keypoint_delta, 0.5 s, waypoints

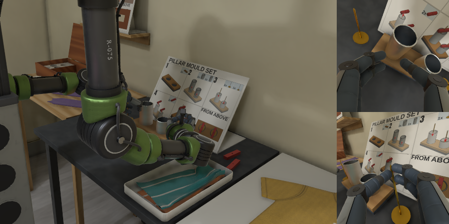R 74 467 1066, 14 0 99, 99 0 -14, 1, tips 0 -10 145, 12 7 147, -12 9 147. L -113 486 1184, 42 67 61, 90 -21 -39, 25, tips 0 21 145, 12 -20 146, -12 -20 146. Base. Camera 1394, 2 39 92, 100 -5 0

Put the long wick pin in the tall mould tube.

R499484500505499499496499500t500504499i500497499m500499499 L447562513504409557513396559t500499500i500502500m500502500 B500500500
